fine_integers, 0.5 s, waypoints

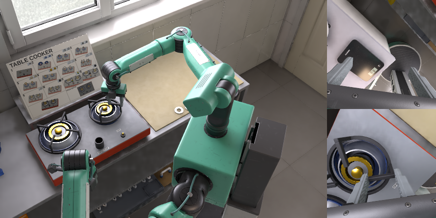R 576 -239 162, -1 0 -100, -98 -21 1, 50. L 406 311 322, 0 0 -100, 0 -100 0, 110. Base. Camera -18 764 1428, 22 -63 -75, -93 -36 3
57610,-23910,16224,24420,-19675,-56,4991,40618,31071,32188,-31407,2,30,11000,0,0,0

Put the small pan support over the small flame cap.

57672,-23873,15167,24497,-19729,234,3990,40604,31076,32194,-31409,3,28,11000,-3,-3,-4
